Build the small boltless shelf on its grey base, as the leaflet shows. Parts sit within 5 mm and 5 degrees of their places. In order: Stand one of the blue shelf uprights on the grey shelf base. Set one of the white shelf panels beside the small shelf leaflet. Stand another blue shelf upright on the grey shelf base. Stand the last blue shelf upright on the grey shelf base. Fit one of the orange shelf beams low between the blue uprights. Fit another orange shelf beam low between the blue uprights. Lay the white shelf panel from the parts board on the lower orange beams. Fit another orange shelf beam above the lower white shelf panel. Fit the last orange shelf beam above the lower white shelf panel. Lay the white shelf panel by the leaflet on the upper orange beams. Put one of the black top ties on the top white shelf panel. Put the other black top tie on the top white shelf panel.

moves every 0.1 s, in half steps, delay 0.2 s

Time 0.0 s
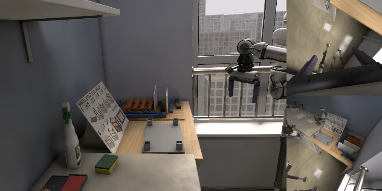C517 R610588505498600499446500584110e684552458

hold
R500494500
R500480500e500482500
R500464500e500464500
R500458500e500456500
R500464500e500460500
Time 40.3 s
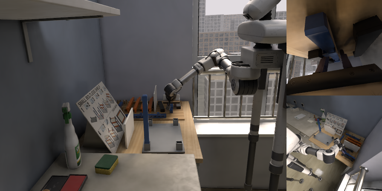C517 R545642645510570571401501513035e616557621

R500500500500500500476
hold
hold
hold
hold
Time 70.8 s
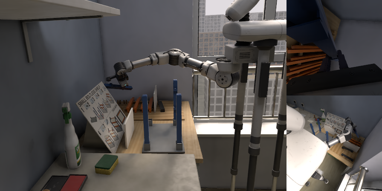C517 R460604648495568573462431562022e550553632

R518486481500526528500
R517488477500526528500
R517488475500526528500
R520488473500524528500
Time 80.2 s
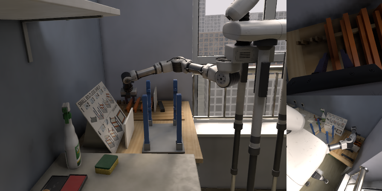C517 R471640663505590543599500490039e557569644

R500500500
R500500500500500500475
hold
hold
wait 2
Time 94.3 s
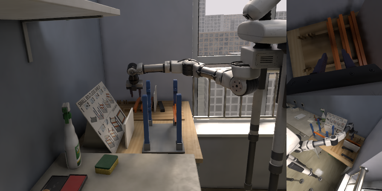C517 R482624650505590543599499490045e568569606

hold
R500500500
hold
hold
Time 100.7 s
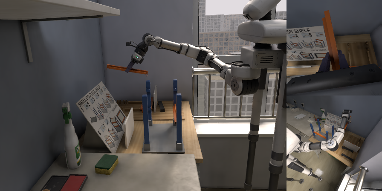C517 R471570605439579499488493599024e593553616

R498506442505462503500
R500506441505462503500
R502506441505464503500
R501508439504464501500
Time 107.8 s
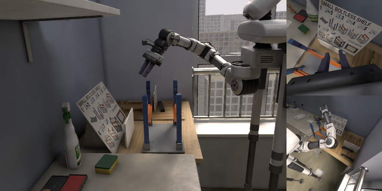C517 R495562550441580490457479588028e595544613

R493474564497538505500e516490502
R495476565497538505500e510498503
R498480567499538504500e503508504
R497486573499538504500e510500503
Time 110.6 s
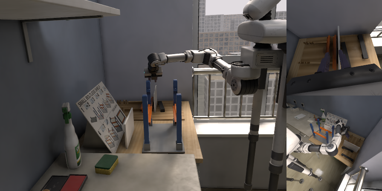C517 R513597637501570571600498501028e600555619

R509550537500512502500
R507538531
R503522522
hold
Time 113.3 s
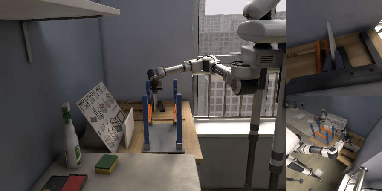C517 R516620656508570571599499490008e602565621

R500470500
R500458500
R500454500
R500458500
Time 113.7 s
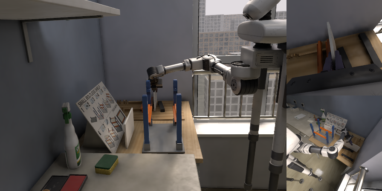C517 R516614656508570571599499490008e602562621

R500474500
hold
hold
hold
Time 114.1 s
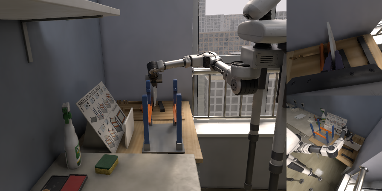C517 R516608656508570571599499490008e602560621

R500478500
R500458500500498502500
R499456496498488502500
R499470494498478502500
R497480494501470504500
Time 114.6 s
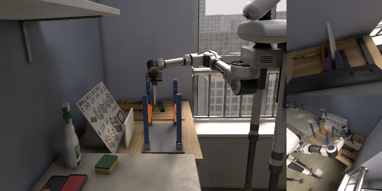C517 R516603656506570571600500491008e604557620

R493484491501466506500
R488482484501464506500
R480480477501464504500
R473478468500466502500
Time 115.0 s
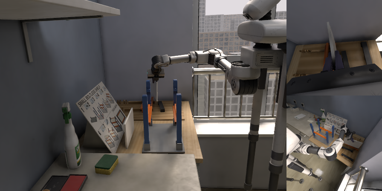C517 R515598653485570569598503518008e614555621

R464478459500466502500
R452480450502464502500
R441484444502464500500
R430492437502464500500
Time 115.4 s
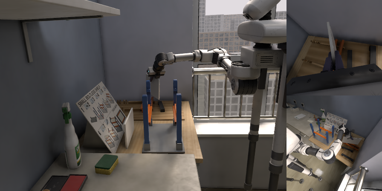C517 R507594644467570563590504543008e617555622

R423500432500464498500
R422512437500464498500
R423518443500466498500
R433524453500466498500
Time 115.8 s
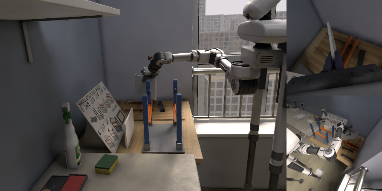C517 R493594632453570554577503564008e608556621

R442524462500464498500
R458522474502464500500
R471518484504464499500
R480524491504466499500
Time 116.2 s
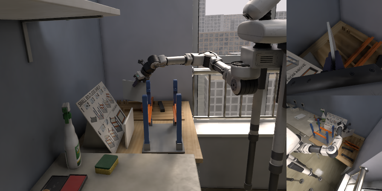C517 R477599622441571538555501584008e601561621

R485534494504470499500
R492552497502482500500
R498564498
R500558498
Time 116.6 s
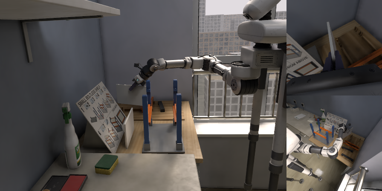C517 R474606620435571527536499593008e602568622

R502542500500500500500
R502520500
hold
hold
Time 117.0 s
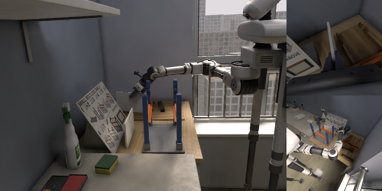C517 R474617620434571526535499594008e602573622

R500500500
R500504500498500500500
R500504500
R500502502
R500504502
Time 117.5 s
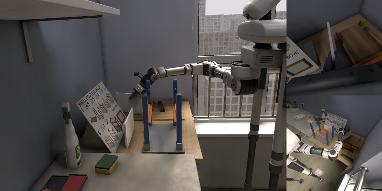C517 R474618620434571525535500594008e602574622

R500510500e500500500
R500510500
R500508500
hold
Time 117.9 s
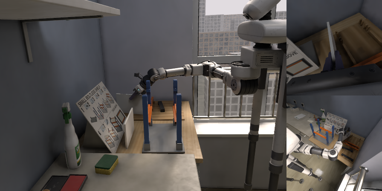C517 R474620620434571525535500594008e602574622

hold
hold
R502500500500500502514
hold
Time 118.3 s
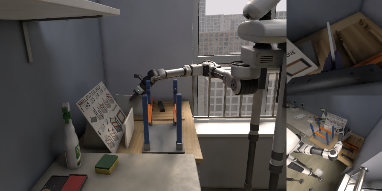C517 R474620620434571525535500594008e602574622

hold
hold
hold
hold
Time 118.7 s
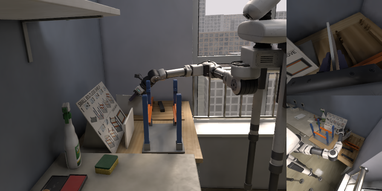C517 R474620620434571525535500594022e603575623

R508492497
R521478491
R536462487
R550448483
R560444479500504500500
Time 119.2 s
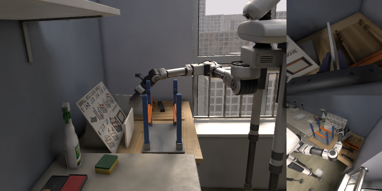C517 R477617619434571525535500594022e607572623

R569446476501510504500
R575460473499512508506e567476502
R577478473497510510500
R571498475500504512500
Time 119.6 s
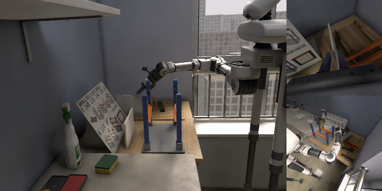C517 R491606614433569529540500592022e620566624

R560518479506498511500
R542540484509494509500
R522556487509488507500
R509568493507488503500e524548500
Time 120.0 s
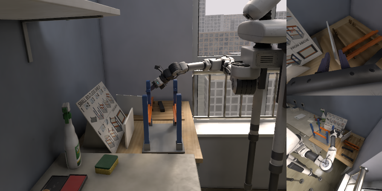C517 R505607609428562531541502591028e634572624

R503576495
R502568498500498500500
R500552500e504534499
R500530502
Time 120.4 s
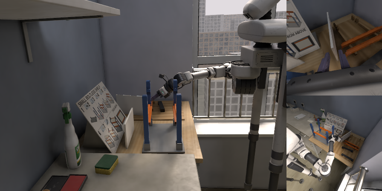C517 R508622607425559529535499594028e637583624

R500512500
hold
hold
hold
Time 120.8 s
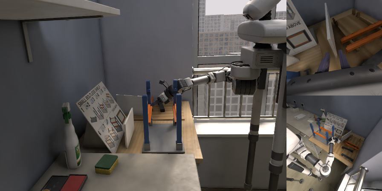C517 R508627607425559528535500594028e637585624

hold
hold
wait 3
R484514504
R469526511
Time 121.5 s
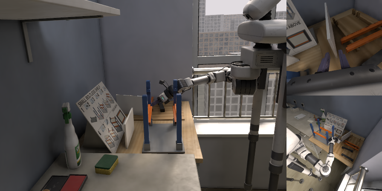C517 R508627607425559528535500594028e637585624

R460532514
R462530514
R469524511
R479516507e480502501
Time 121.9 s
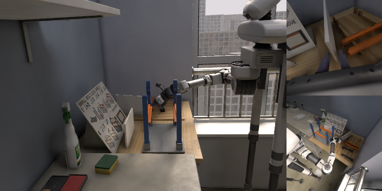C517 R499634610425560528535500594028e630590624

R489510506e490496501
R494504503e496500501
Re500504500
hold
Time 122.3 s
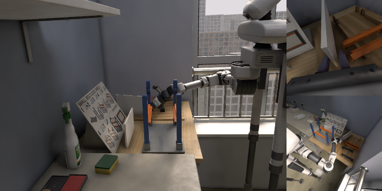C517 R497636611425559528535500594028e627591624

hold
R500500500500500500472
hold
hold
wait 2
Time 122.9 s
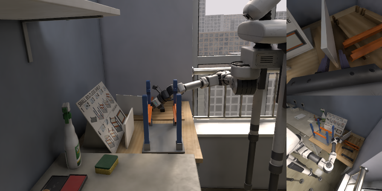C517 R497636611425559528535500594021e627591624

hold
hold
R500494500
R500484500
R500468500
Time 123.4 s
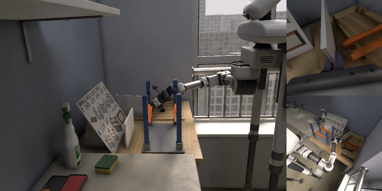C517 R497636611425559528535500594008e627591624

R500458500
R500454500
R500458500e500468502
R500474502
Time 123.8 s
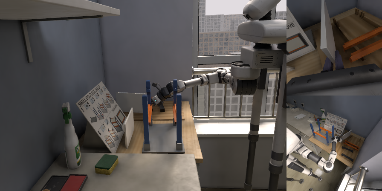C517 R497629611425560528535500594008e627585625

hold
R500498500
hold
R500496500
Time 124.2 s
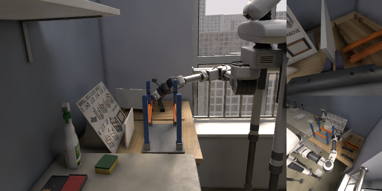C517 R497625611425560528535500594008e627582625

R500476500
R502454498502498502500
R501430494506490499500
R501416490509480495500
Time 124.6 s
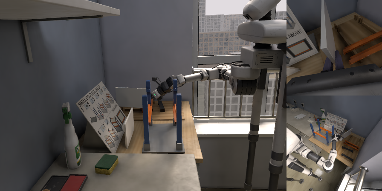C517 R497618611425560528534499594008e627579625

R500406486511472492500e508400489
R502402484513468492500
R502406484515466494500
R501416482516466496500
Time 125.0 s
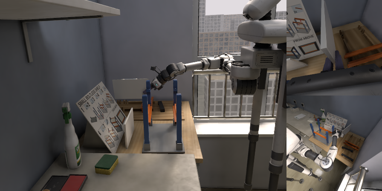C517 R497598608424563516512489599008e629559623

R500426484516468498500
R500434484516468500500
R502440484516468500500
R502446486518468501500
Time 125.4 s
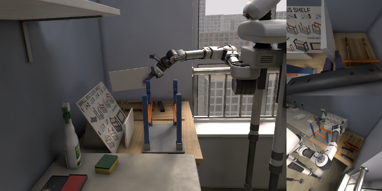C517 R497583604424565504486477596008e631550620

R502452486519466503500
R502456486519468503500
R500458484519468505500
R499462482519468505500
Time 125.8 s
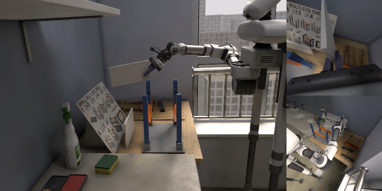C517 R498572601424564494463464586008e631551620

R499466482517468508500
R499468482517468508500
R499470480518468510500
R497472478516470510500
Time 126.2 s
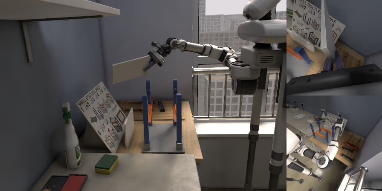C517 R497566597424563485447453571008e628555622

R497476478514470512500
R497480478514468514500
R497484476514468514500
R496486472514470514500
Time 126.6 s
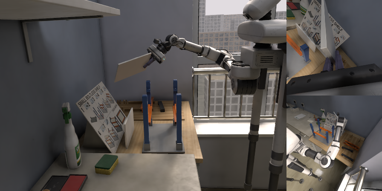C517 R497561592424559473437441550008e624561623

R498488472512470516500
R500490470511470519500
R500496470509470521500
R501500465507470523500
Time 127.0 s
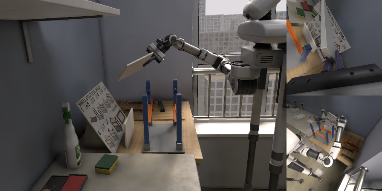C517 R496558585425553459435428525008e620569624

R503504463505472523500
R504506461505474523500
R510510458504474526500
R516514459502474528500
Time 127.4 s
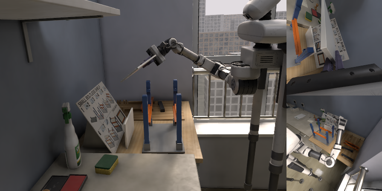C517 R497559578427544447444418510008e616581625

R522518458500476530500
R528518456500478530500
R536520454498480531500
R542522453499482533500
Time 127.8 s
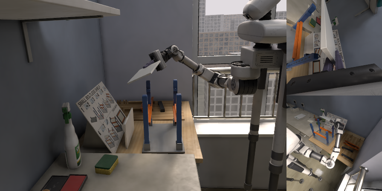C517 R501563568430529434462407499008e615598622

R544526453497484535500e521596467
R544530453497486533500e522598458
R541534460496488529500
R534542467498492525500
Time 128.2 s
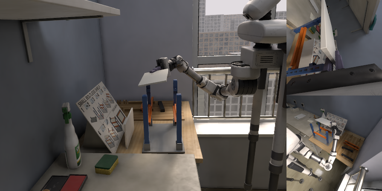C517 R511568558434510426487401497008e619619615

R519554481498496514500
R507562493
R500554500
R500540500
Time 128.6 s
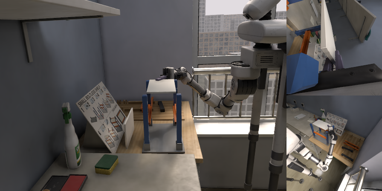C517 R515579553436502423500400498008e623636604

R500522500
hold
R500500500
hold
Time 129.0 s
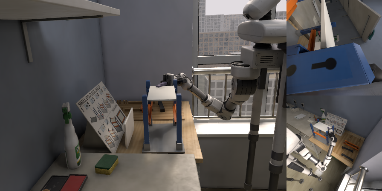C517 R515585553436502423499400498008e625640601

R500498500498498500500
R500500500496498499500
R498504500
R498508500
R500514500
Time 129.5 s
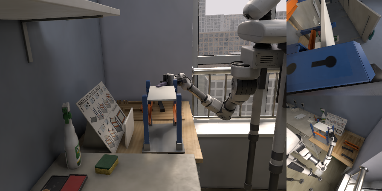C517 R515585553437501422499400499008e624640600

R500520500
R500526500
R500536500e511518480
R500544502
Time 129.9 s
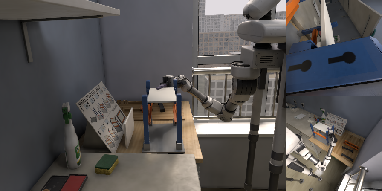C517 R515589553437501422499400499008e625643597

R500554500
R500560500
R500554500
R500544500
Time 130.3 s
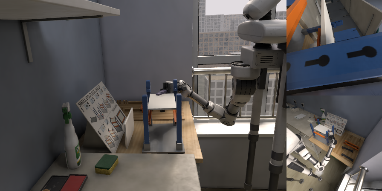C517 R515601553437501422499400500008e628650590

R498526500498500502500
R498510498499500506500
R498504500499500506500
R500506500499500504500
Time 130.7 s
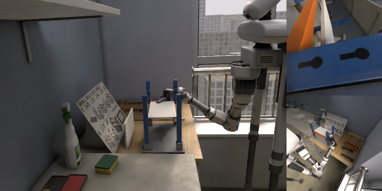C517 R515608553437500422501400499008e629653584

R502506500
R504506499
R504506499498500498500
R502508500497500494500
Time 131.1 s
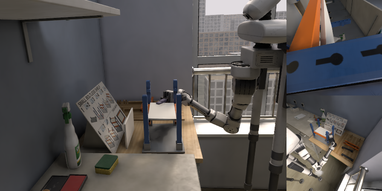C517 R515609553437498422503400499008e629655582

R500510500499498492500
R498510500499498494500
hold
hold
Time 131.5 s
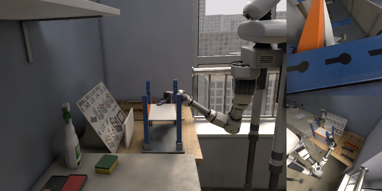C517 R515611553438501422499400500008e630654583

hold
R500500502500502500514
hold
R500500500
hold
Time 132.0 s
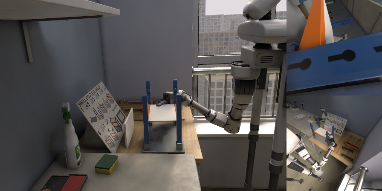C517 R515611553437501422499400500008e630655582

hold
hold
R509500509
R524502527
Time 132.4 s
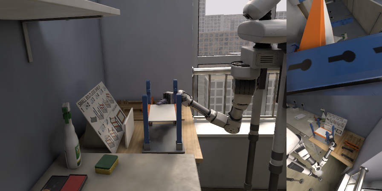C517 R515611553437501422499400500022e630655582

R539502545
R549500562502500498500e537490507
R548502564503506490500e542484514
R536506555503516479500e545480518
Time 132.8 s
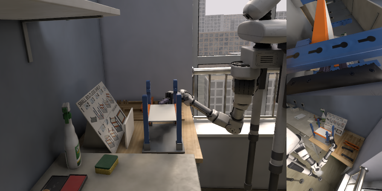C517 R521612560437501422499400500022e636654582

R520506538503516479500e530488510
R507504517503508490500e499504492
Re479518479
R500502500500502498516e476520477
